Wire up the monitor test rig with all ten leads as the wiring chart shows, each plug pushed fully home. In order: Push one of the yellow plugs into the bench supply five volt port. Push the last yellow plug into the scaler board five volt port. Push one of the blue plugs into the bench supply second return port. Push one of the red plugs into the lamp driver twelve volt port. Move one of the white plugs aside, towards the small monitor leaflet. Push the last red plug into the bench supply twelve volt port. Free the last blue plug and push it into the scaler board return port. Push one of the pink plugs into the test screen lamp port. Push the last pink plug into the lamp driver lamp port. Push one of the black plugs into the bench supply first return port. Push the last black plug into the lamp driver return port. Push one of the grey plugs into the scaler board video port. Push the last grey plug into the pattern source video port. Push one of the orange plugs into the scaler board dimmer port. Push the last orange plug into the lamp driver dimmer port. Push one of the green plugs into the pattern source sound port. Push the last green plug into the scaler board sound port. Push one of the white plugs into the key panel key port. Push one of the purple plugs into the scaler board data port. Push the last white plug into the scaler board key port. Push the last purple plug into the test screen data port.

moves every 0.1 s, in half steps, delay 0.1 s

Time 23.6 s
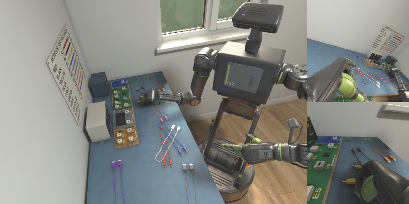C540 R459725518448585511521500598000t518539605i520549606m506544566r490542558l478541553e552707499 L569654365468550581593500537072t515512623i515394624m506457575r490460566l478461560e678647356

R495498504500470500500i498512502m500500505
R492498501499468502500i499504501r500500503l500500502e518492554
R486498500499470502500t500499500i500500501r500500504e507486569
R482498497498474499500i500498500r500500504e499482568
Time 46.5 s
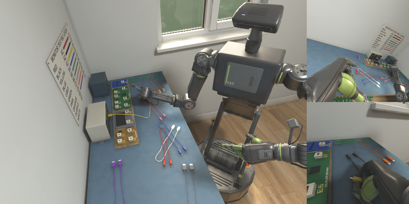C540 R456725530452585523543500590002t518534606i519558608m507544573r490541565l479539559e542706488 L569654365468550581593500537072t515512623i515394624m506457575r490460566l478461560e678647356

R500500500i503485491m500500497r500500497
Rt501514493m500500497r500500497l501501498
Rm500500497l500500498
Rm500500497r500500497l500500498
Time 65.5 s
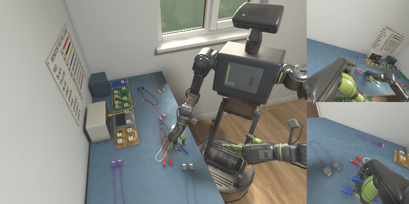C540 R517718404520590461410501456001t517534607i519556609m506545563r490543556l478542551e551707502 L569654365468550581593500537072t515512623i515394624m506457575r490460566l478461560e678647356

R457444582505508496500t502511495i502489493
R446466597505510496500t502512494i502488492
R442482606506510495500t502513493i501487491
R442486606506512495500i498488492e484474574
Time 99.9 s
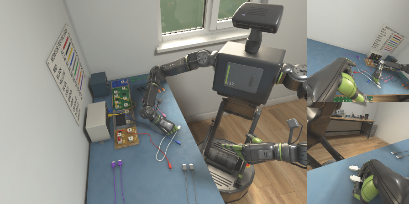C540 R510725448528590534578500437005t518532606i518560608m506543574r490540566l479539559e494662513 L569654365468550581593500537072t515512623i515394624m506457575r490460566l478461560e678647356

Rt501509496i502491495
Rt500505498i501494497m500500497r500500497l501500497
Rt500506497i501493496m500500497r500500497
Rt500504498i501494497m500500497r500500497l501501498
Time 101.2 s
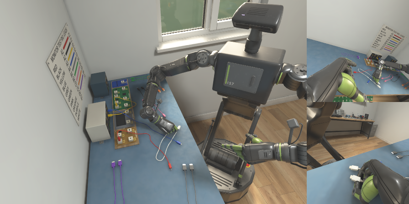C540 R510725448528590534578500437004t518533606i518560608m507544563r490541557l478541551e494662513 L569654365468550581593500537072t515512623i515394624m506457575r490460566l478461560e678647356

R500496500t500508496i502491496r500502499
R498476496502502501500t500511495i502488494
R493450490500506503500
R481424472497516508500t500506497i501492496
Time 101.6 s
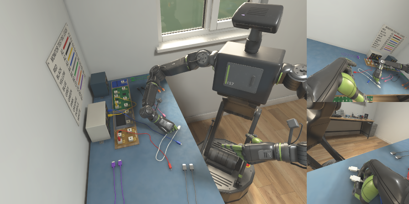C540 R510722447528590534577500436005t518533606i518560608m507545562r490543556l478542550e494662513 L569654365468550581593500537072t515512623i515394624m506457575r490460566l478461560e678647356

R469410454496528512500i501493496
R460404442496540517500
R457410436494550518500e487458505
R458430424492558519500e490472497
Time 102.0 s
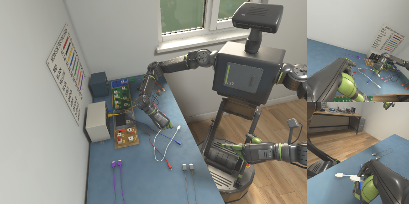C540 R502704436525593525560505420005t518533606i518560608m507545562r490543556l478542550e491655514 L569654365468550581593500537072t515512623i515394624m506457575r490460566l478461560e678647356

R459456412490562517500i502492496e493494485
R462482409490564515500t501508496i502491495
R462498409489566512500t501510495i502489494
R465506411487566508500t501511494i502488493
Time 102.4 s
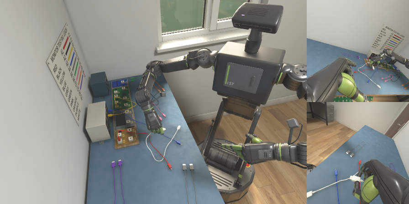C540 R493696417522597508517504401005t518533606i519560608m507545562r490543556l478542550e489652511 L569654365468550581593500537072t515512623i515394624m506457575r490460566l478461560e678647356

R468508414487566508500t501512493i503487492
R468508414487566505500t501514492i503485491
R470510415486566502500t501514493
R473522417485566497500i499485491
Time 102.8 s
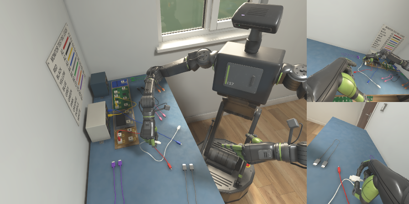C540 R485697398518598489469495405004t518533606i522559608m507545562r490543556l478542550e490658503 L569654365468550581593500537072t515512623i515394624m506457575r490460566l478461560e678647356

R477534418485566494500
R485550421486566492500
R493564424484566491500
R498578423484564488500
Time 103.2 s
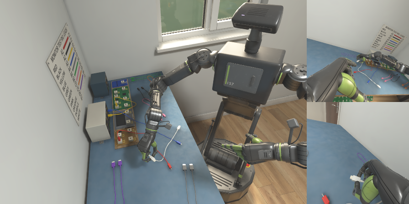C540 R480705379514595470428489432004t517533606i518560609m507545562r490543556l478542550e494669489 L569654365468550581593500537072t515512623i515394624m506457575r490460566l478461560e678647356

R501582420484562484500
R505576410484558481500
R509564404486550482500
R515544406488540486500
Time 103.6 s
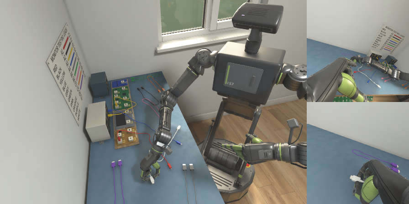C540 R479721360510588454405495470004t517533606i518560609m507545562r490543556l478542550e509683469 L569654365468550581593500537072t515512623i515394624m506457575r490460566l478461560e678647356

R517528414493530490500
R516516433496516495500
R512512452500506497500
R507512476
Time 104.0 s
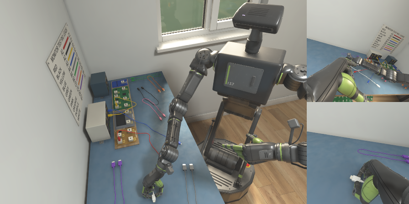C540 R481725341506584447401500488004t518533606i518559608m507545562r490543556l478542550e522679445 L569653365468550581593500537072t515512623i515394624m506457575r490460566l478461560e678647356

hold
hold
Ri503486492
R505516503t501513493i502487493
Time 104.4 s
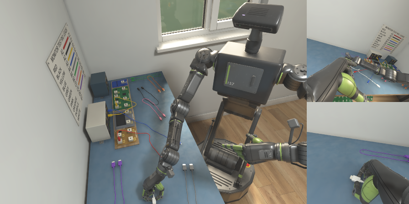C540 R481725340506584447401500488005t518533607i518559608m507545562r490543556l478542550e523678443 L569654365468550581593500537072t515512623i515394624m506457575r490460566l478461560e678647356

R505520503t501512494i502489494
R499498502500500500500t501511495i502489495
Rt501510495i502490495
hold
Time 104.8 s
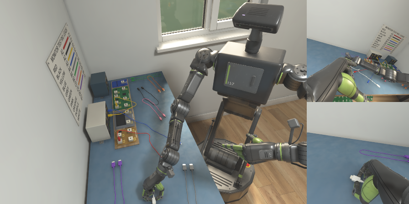C540 R481724340506584446401499488005t518533607i518559608m507545562r490543556l478542550e523678443 L569654365468550581593500537072t515512623i515394624m506457575r490460566l478461560e678647356

hold
hold
hold
Rt500507496i501492496
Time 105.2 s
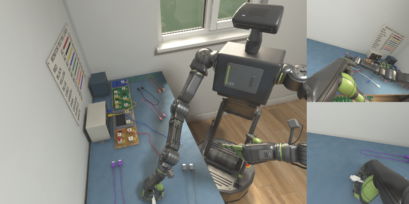C540 R481725339506584447401499488005t519533607i518559608m507545562r490543556l478542550e523678443 L569654365468550581593500537072t515512623i515394624m506457575r490460566l478461560e678647356

Rt500503499i501497499
Rt500499500i500501500
Rt500497500i500503500
Rt500495500i499505500
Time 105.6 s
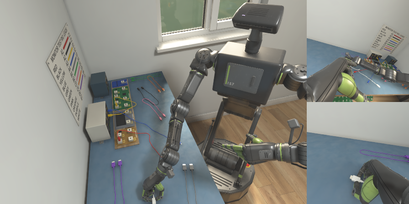C540 R481725340506584447401499488006t519532607i518560608m507545562r490543556l478542550e523678443 L569654365468550581593500537072t515512623i515394624m506457575r490460566l478461560e678647356

Rt499491500i499510499m500499505r500498504l500498504
Rt499494500i499510500m500498507r500499503l500499503
Rt499498500i499508500m500498507r500498506l501498505
R500498503t499501500i499503500m500500506r500499504
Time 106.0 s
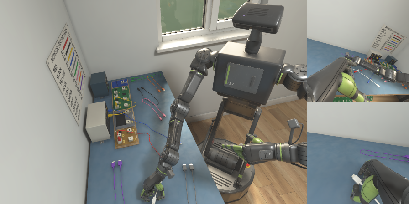C540 R481725340506584447401499488018t518524607i517570608m507544568r490542559l478541553e523678443 L569654365468550581593500537072t515512623i515394624m506457575r490460566l478461560e678647356

Rt499502499i500498499m500500505r500499506l501499505
Rt500504499i501494499m500500501r500500502l500500502
Rm500500497r500500498l500501498
Rt500503499l501500497
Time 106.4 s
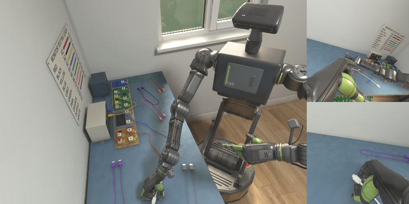C540 R481725340506584447401499488013t518527606i518567607m507543572r490541563l478540557e523678443 L569654365468550581593500537072t515512623i515394624m506457575r490460566l478461560e678647356

Rt499498501i499502501m500500503r500500502l500500502
Rr500500502l500499503
R499498504t499497501r500500502
Rt499497501r500500502l500500502
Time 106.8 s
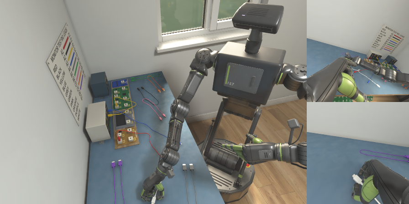C540 R481725340506584447401499488014t517526606i517568608m507543574r490541564l478539558e523679443 L569654365468550581593500537072t515512623i515394624m506457575r490460566l478461560e678647356

hold
hold
R504484518t499500500i500499500
R512468538t500504499i501496499m500500498r500500498l501500498
R518460564500496500500t501508497i501493497m500500497r500500497
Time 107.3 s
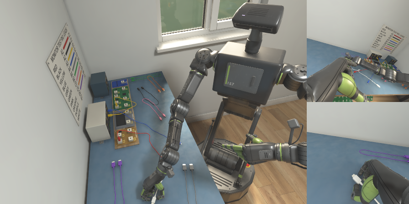C540 R482723342506585447401500488015t517525606i517568608m507543574r490541566l478539560e521681448 L569654365468550581593500537072t515512623i515394624m506457575r490460566l478461560e678647356

R524460588500492500500t501508497i501493497m500500497r500500497l501500497
R525460603500484500500t500498501i500501501m500500502r500500502l500500501e460528609
R526462609501476498500t500499501i500500501m500500501r500500501l500500501e452514616
R526466612501472498500t500496502i500501502m500500502r500500502l500500502e454502620
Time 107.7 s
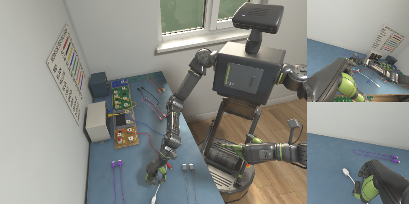C540 R487715361510585448402499480008t518531605i518563606m507543573r490540565l479539558e513688470 L569653365468550581593500537072t515512623i515394624m506457575r490460566l478461560e678647356

R529474611501470498500t500501500i500496500m500500499r500500499l500500499e460492622
R528490606500472497500t500500501i500501501m500500501r500500501l500500501e470486618
R527510597500476497500e480482611
R522524579498484499500
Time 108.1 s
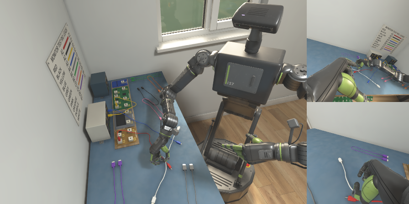C540 R493711381520585451407500463007t518530606i518562607m507543573r490540565l479539559e508687490 L569654365468550581593500537072t515512623i515394624m506457575r490460566l478461560e678647356

R516528558500490500500
R510518531
hold
hold
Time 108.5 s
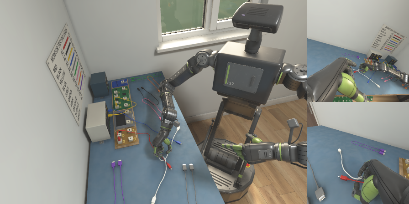C540 R497717394524585453411500455008t518530606i518564608m507543574r490541566l479539560e508685504 L569654365468550581593500537072t515512623i515394624m506457575r490460566l478461560e678647356

hold
R511504481502498501500
R520506458505494503500
R526508442508492506500
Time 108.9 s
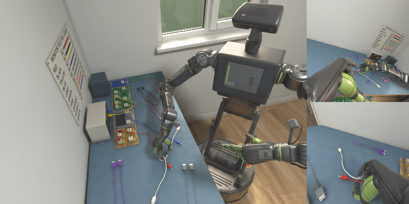C540 R498717392524585453411500455008t518530606i518564608m507543574r490541566l479539560e508685503 L569654365468550581593500537072t515512623i515394624m506457575r490460566l478461560e678647356

R528510439511492505500
R527522448509494504500
R519530462507496505500
R510528483
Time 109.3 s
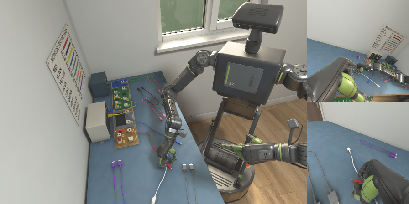C540 R503721380523589461414501450008t518530606i518564608m507543574r490541566l479539560e510689488 L569654365468550581593500537072t515512623i515394624m506457575r490460566l478461560e678647356

R501516498
R496508509
R493506517
R492506519m499501501
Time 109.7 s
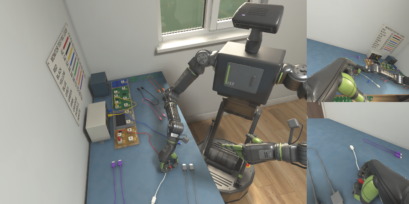C540 R504725378522590462414500449008t518530606i518564608m507543573r490541566l479539560e512690487 L569653365468550581593500537072t515512623i515394624m506457575r490460566l478461560e678647356

R492506519
R492506519m499501502
R494506515
R496506509i499500500m500500502
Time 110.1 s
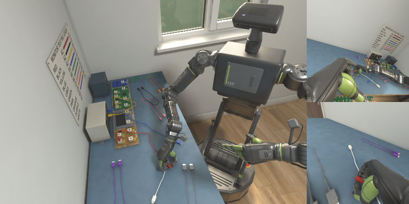C540 R502725381522590462414500449009t518530606i518564608m506544573r490541566l479539560e511690489 L569654365468550581593500537072t515512623i515394624m506457575r490460566l478461560e678647356

R498508506
Re494496501
hold
Rm501500501r499499500
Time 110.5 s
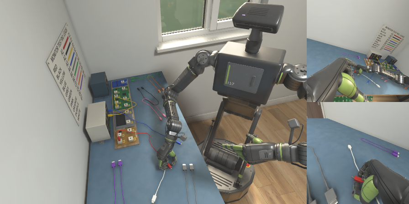C540 R502725381522590462414500449009t518530606i518564607m506544575r490541566l479539560e510689489 L569654365468550581593500537072t515512623i515394624m506457575r490460566l478461560e678647356

Rt498499500i499500501
Rt499505500i500496500
R496504509m499500500
R495502511t500504500i501495500r501501500
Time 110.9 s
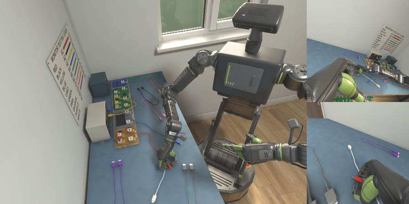C540 R502725381522590462414500449008t518530606i518564608m507544575r489540566l479539560e510689489 L569654365468550581593500537072t515512623i515394624m506457575r490460566l478461560e678647356

Rt500502500i501495500
Ri500495500
Rt499499500i500495500
Rt500501498i500497498m500500499
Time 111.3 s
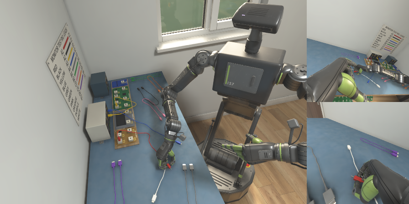C540 R501725382522590462414500449002t518534607i519559608m506543575r490540566l479539560e510689490 L569654365468550581593500537072t515512623i515394624m506457575r490460566l478461560e678647356

Rt501508496i502491495m501500497r500500498l500500498
R501502506t502514493i503487492r500500497l501500497
Rt501514493i502486492m500500497
Ri503486492m500500497r499500497l501501497
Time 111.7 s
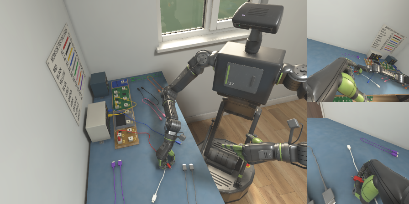C540 R501725382522590462414500449001t518535606i519558608m507543572r491541564l479539558e510689490 L569654365468550581593500537072t515512623i515394624m506457575r490460566l478461560e678647356

Rm500500497r499500497
Rm500500497l500500498
Rt502515492i503485491m500500497r500501497l500500498
hold
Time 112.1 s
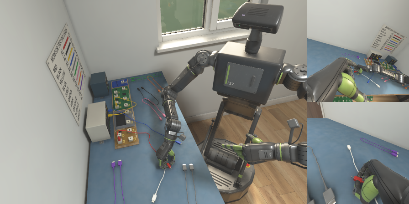C540 R501725382522590462414500449001t518535606i518558608m506544568r490540560l479540555e510689490 L569654365468550581593500537072t515512623i515394624m506457575r490460566l478461560e678647356

R499498504m500500497r500501497l500501498
R500474503500502500500
R502442504499506502500t501513493i501487492m500500497r500501498l500501498
R507412517499516504500t501509496i501491495m500501498r500501498l500501498
